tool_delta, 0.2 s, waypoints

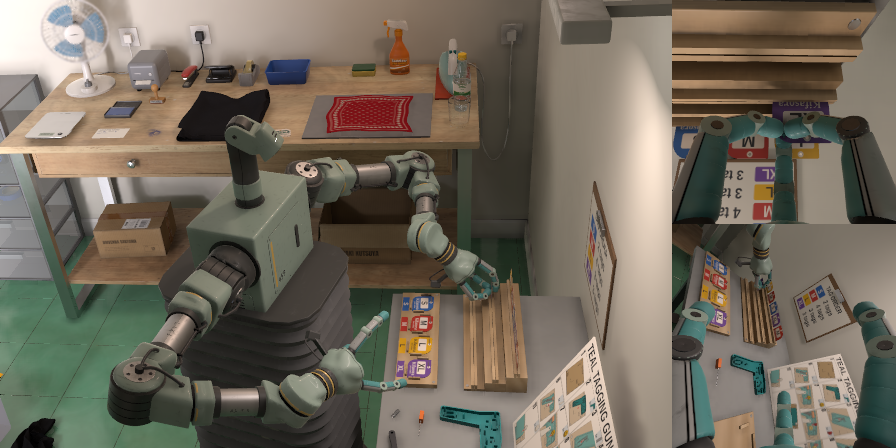R -7 1105 1211, 64 20 74, 74 -40 -54, 142, tips 0 -82 147, 71 41 147, -71 41 147. L 298 1314 1643, 71 70 -8, -25 36 90, 1, tips 0 9 133, 9 -4 133, -6 -4 145. Base. Camera 1383, -4 55 83, 100 8 0

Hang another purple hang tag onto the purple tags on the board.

R500500500500500500500 L490495489500500500499t500500500i500500499m504502498
